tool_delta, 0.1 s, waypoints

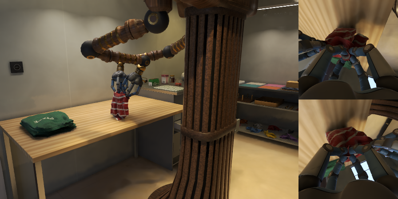R -237 315 1638, 0 86 -51, -7 -51 -86, 9, tips 0 -15 174, 14 -2 173, 0 13 172, -13 -2 172. L -167 314 1558, -48 88 4, 88 48 -7, 9, tips 0 16 175, 13 2 172, 0 -13 172, -12 2 172. Base. Camera 1319, 0 22 98, 100 0 0

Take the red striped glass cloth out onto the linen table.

R500500500500500500491t500520486i470501477m500472478r529501478 L500500500500500500491t500478485i470498478m500529478r528498478 B500500500
